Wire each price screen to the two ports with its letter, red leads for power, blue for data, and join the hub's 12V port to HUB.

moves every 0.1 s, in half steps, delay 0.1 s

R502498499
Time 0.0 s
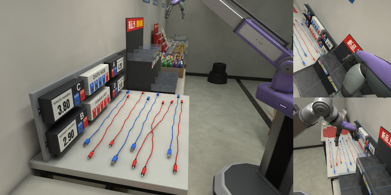C523 R550504614500600500402500480093t515490622i521603619m504605623r487605619l472601598e592468608

Rm500499500
Ri498500500m500485501r500493502l500498501
Ri496500500m500461494r500464501l501481507
Ri495500500m501442477r501442485l504457503
Rm502447465r503438464l509439482
Rm502469470r504459461l509450468
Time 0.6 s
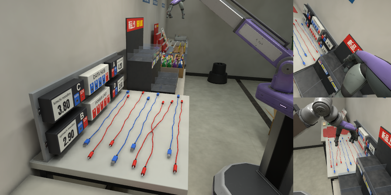C523 R550504614500600500402500480071t515490622i517603619m505549605r488549608l475560603e592468608

Ri499500500m501488483r503482471l507472470
Rm501497493l503492483
hold
Rl501500497 B502502500
Rr500500498 B508508500
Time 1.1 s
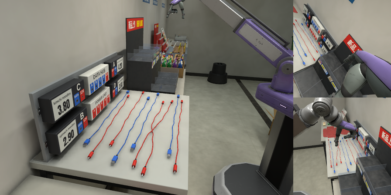C523 R550504614500600500402500480065t515490622i516603619m506537587r491531580l481533572e591468608

Rl501500499 B517516500
B525524500
B532530500
B538536500
B542540500
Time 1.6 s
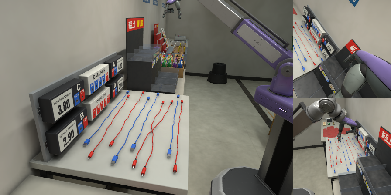C523 R539504597500600500402500480065t515490622i516603619m506537587r491531579l482533571e580468591

B545543501
B548545501
B548546500
B547544500
B543541500
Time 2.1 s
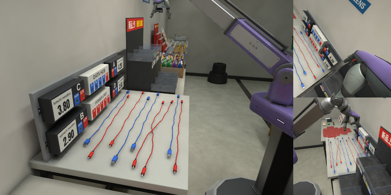C523 R518504568500600500402500480065t515490622i516603619m506537587r491531579l482533571e560468563

B539537500
B534532500
B527525500
B519519500
B511511500
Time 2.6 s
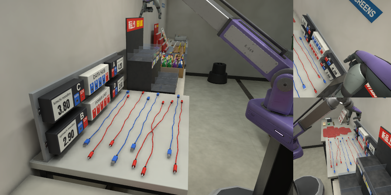C523 R505504549500600500402500480065t515490622i516603619m506537587r491531579l482533571e547468544

hold
hold
hold
hold
hold
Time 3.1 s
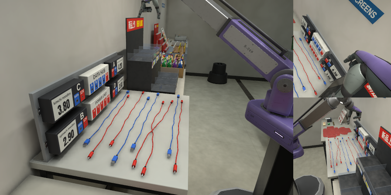C523 R505504548500600500402500480065t515490622i516603619m506537587r491531579l482533571e546468543

R495532497508502501500t500503500i500498501
R488566494515506503500t500506500i500495502
R481594492521508504500t500510500i499492502
R480602491524510504500t500511500i499490503
R478608492525510503500t500510498i499490499
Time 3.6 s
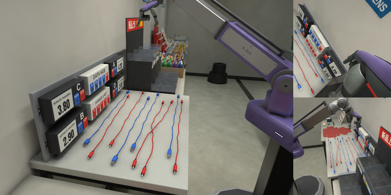C523 R501521548498599513401500485052t515499622i515596621m506537587r491531579l482533571e545483535

R478608492525510503500t500511491i500491496
R478608492528510503500t500511487i500491490
R478610489528510503500t500509487i501491486
R478608489527510502500t501509491i501491488
R478608492527510502500t502509494i502490493
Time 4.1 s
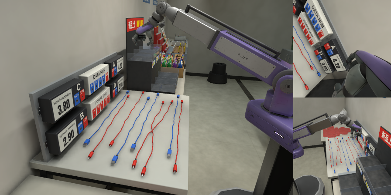C523 R495549547499594535400501494028t516515608i516580608m506537587r491531579l482533571e542510520

R478610492527508502500t502510496i502490497
R478612492527508502500t501510498i501491499
R477610490526510500500t500504499
R477610490526510500500t500503500i500495500
R478610492526510500500
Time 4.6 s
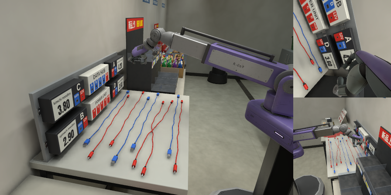C523 R489577546502583555400501502011t517526604i517568605m507537587r491531579l482533571e537538508

R478610492527510499500
R474610490526508497500t500502500
R471612490526508497500t500502499i501495498m500499499r500500498l501500499
R463608489524510499500t500499500i500500499m499500500r500500499l501500500
R456602486524510499500t500500499
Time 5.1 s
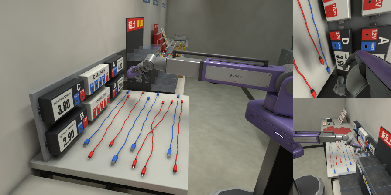C523 R482605544509569572401501511006t517529604i518564604m506536586r491532578l482532570e529566497

R456586486520506497500m500500501l500500501
R462562487516504498500t500501500i500501501
R477532493
R492512496
R502500499500500500500
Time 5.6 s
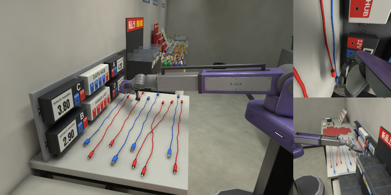C523 R474619542513560579401502515007t517529604i518566605m506536587r491532578l482532571e519581492

R503498500
hold
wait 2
R503496500
R503494500
hold
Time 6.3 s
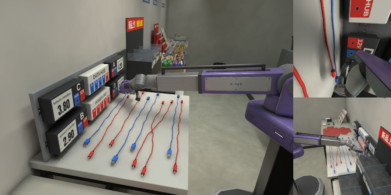C523 R475618542513560579401502515007t517529604i518566605m506536587r491532578l482532571e519581492

hold
hold
R503514513t500497500i499503500
R503530526
R502536529
R501532520i500501500
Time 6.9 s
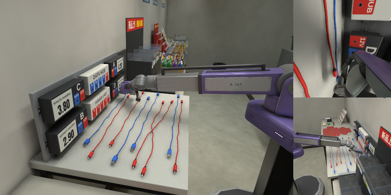C523 R475622546513560579401502515011t517527604i517569605m506536587r491532578l482532571e519585495

R500518510
hold
hold
hold
R502500499
R502502499
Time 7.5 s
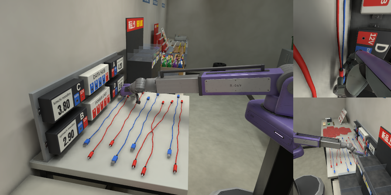C523 R475626547513560579401502515012t517526604i517569605m506536587r491532578l482532571e519588496

R502504499
R503504500
R503504500
R502506499500502500500
R500498500500500500500
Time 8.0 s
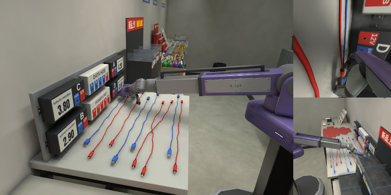C523 R475627547513560579401501515012t517526604i517570605m506536587r491532578l482532571e519589496

R500496500500500500500
hold
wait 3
Rt500503500i500497500
R503500500t500505500i500495500
hold
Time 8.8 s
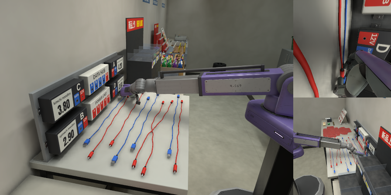C523 R475626547513560579401501515010t517527604i517568605m506536587r491532578l482532571e519588496

Ri501495499
Rt500502500i501495499
Ri501495499
Rt500502500i500495499
Rt500503500i500495499
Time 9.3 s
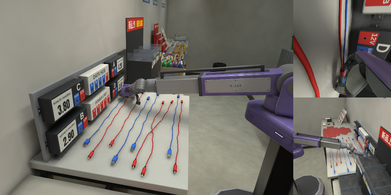C523 R475627547513560579401501515002t517532604i519561605m506536587r491532578l482532571e519588496

Rt500503500i501495499
Rt500501500i500499500
Rt501501498i501498498m500500499r500499499l501500499
Rt501504497i501496497m500498496r500499496l501499496
Rt501506497i501494496l502499496
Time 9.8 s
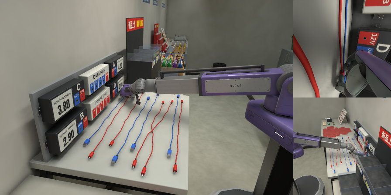C523 R475627547513560579401501515000t517533604i519558604m506536587r491531578l482532570e519588496

Rt500504498i500495498m500498496r500499496l502499496
Rt500502499i501496499m500498496r500499496l502500496
R500500500i501497499m500498496r500499496l501499496
Rm500499496r500499496l501500497
R500502500i500496498m500500497r500499496l500500498
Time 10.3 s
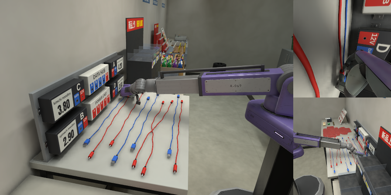C523 R475627547513560579401501515000t518535604i519558604m507533581r492530573l483531564e519588496

Rt500502498i500495497m500500497r500499496
Rt500503497m500500497r500499496l500500498
Rt500504497i501494497m500499496r500500496l501500498
Rm500499496r500500496l501500497
Rt501505497m500499496r500500496
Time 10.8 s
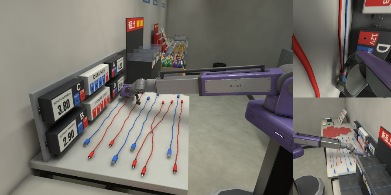C523 R475627547513560579401501515000t517536604i519558604m507532574r492529567l483531558e519588496

Ri501493497m500500497
Rm500500497r500500497l500500499
R501498502m500501498
R504476499500492500500
R508448497500480500500
R505436491500472500500t500503497i501495497m500500499
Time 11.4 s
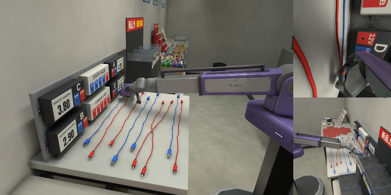C523 R475624547510560579401502511000t518535605i519558604m507533570r492528564l483531557e520587497

R499442486499466498500t500502497i501496497m500500501l501500501
R497458477499462498500t500503497i501495497r500501499l501500502
R500468472500460500500i501494497m500500501l501500501
R504476469500460500500t500504497i501493497
R504476469499460498500t500505496i502493496m500500499
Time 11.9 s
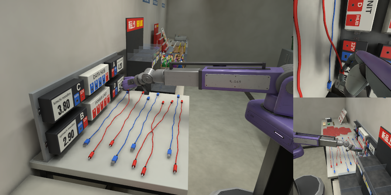C523 R474612541483561578403503477000t518536604i519558604m507533571r492529565l483531557e532575500

R504476469499460498500r499500498
R504478466499458498500i501493496
R504480466500458500500
R502480468500458500500
R498484471499458498500
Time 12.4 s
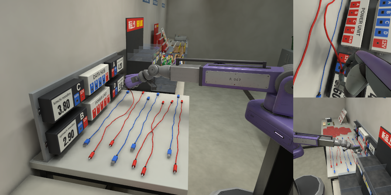C523 R474607532458561568417504445000t518536604i519558604m507533570r492529564l483531557e539570504

R494490474499458498500
R491500479499458498500
R488508484499458498500
R481518489499458498500
R477524493499458498500
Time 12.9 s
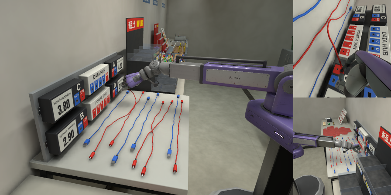C523 R470607527438561548442505419000t518536604i519558604m507533570r492529564l483531557e537570513

R473530498499458498500
R472532500500458500500
R476530499500464500500
R482524499502472499500
R490514500500482497500t500503497i501495498l501500500
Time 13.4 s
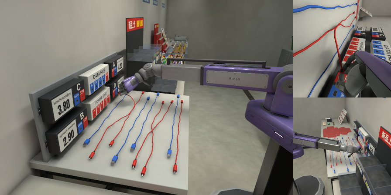C523 R463615526426562526471506404000t518536604i519558604m507533570r492529564l483531557e527577525

Rt499501498i500497499m500500501r500500499l501500501
Rm500500503r500501501l501500503
R502498499i501496498m500500505r500501502l501500504
Rr499501502l501500504
hold
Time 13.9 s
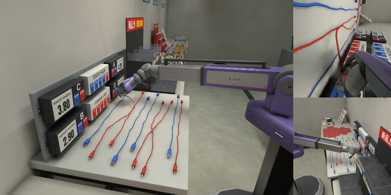C523 R463616526425562523474506404000t517535604i519558604m507532574r492530567l483531559e526577527

hold
Rm500501502r500499500l501501502
R500498497
hold
hold
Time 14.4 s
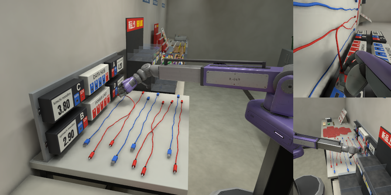C523 R463616525425562523474506404000t517535604i519558604m507533576r492529569l483531561e526577527

hold
R492498503501498507500t500502498r500500499
R484498505502498509500t500505497i501493496m500500498r500500497l501500500
R484498505501498507500m500499496l500500498
R488498502t500506496i501492495m500499496r500500496l500500497
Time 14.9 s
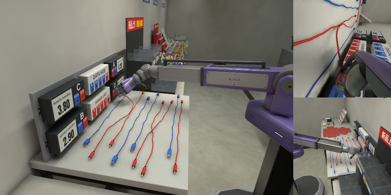C523 R460616526423559523475505403000t517535604i519558604m507533576r492529568l483531561e525578527

R493498501t501506496m500499496r500500496
R494498499
R496498501
Rt500507495i502491495m500500499r499500498l501500499
R497500500t500509495i502490495m500500499
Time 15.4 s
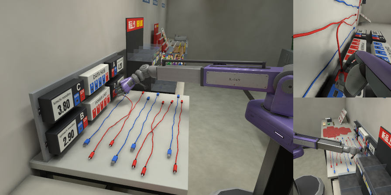C523 R459616527422559523475505403000t518536604i519558603m507532571r492529565l483531557e523579528

Rt500510494i502489494
Rt500512493i502488493
Rt500513491i502487492
Rt500514491i500486491
hold
